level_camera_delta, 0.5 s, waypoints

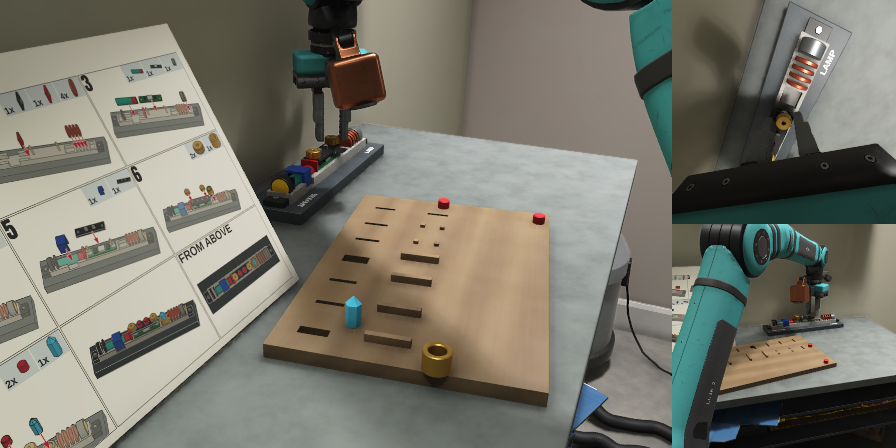R -4 288 1008, 0 100 0, 98 0 20, 26. Camera 358, 0 40 92, 100 -1 0

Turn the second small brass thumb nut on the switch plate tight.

R500500499500530500490
